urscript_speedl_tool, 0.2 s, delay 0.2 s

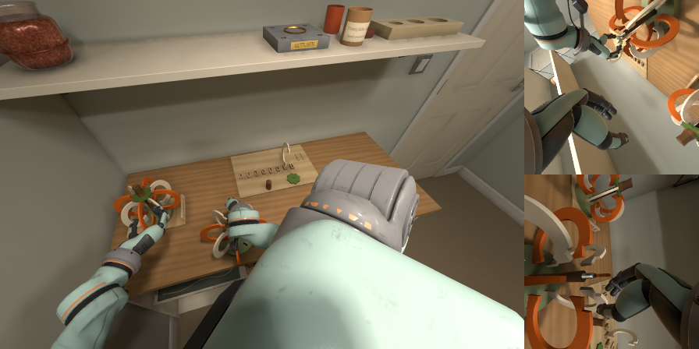R -70 589 351, 29 86 41, -73 -8 68, 25, tips 13 21 104, 18 58 105, 4 58 105. L -292 444 241, -55 25 79, -82 -2 -57, 35, tips 12 -15 104, 18 -63 105, 3 -63 105. Base. Head -57 49. Camera 750, 0 76 66, 100 0 0

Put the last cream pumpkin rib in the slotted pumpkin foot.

speedl(in_tool([-0.045, 0.031, -0.019, 0.39, 0.28, 0.78]), a=5) # right
rq_move(174) # right
set_thumb([0.000, 0.000, 0.000]) # right
set_index([0.000, 0.000, 0.000]) # right
set_middle([0.000, 0.000, 0.000]) # right
speedl(in_tool([0.000, 0.000, 0.000, 0.00, 0.00, 0.00]), a=5) # left
rq_move(142) # left
set_thumb([0.000, 0.000, 0.000]) # left
set_index([0.000, 0.000, 0.000]) # left
set_middle([0.000, 0.000, 0.000]) # left
set_base([0.000, 0.000, 0.00])
set_head([0.00, 0.00])
